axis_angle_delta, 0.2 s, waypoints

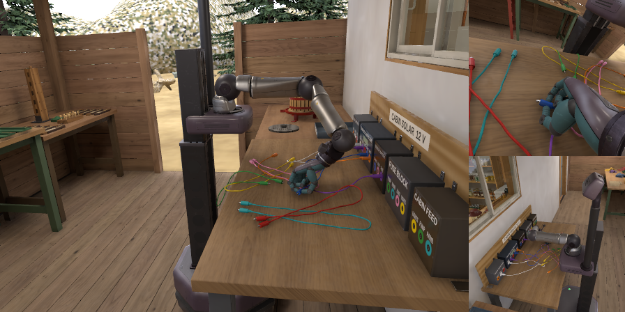R 362 -358 805, -16 -30 -94, -89 46 0, 1, tips 18 34 106, 19 57 107, 7 43 69, -10 40 61, -21 40 55. Base. Camera 322 -1428 1309, -16 93 -32, 99 15 -5

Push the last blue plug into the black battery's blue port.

position: 0.8 0.8 4.5; rotation: 0.01 0.01 1.00 6.1; gripper: 0.0; thumb: 0.0 0.7 -0.3; index: 0.1 -0.7 -0.3; middle: 0.0 0.0 -0.3; ring: 0.0 0.0 -0.2; little: 0.0 0.0 -0.2
base: 0.0 0.0 0.0
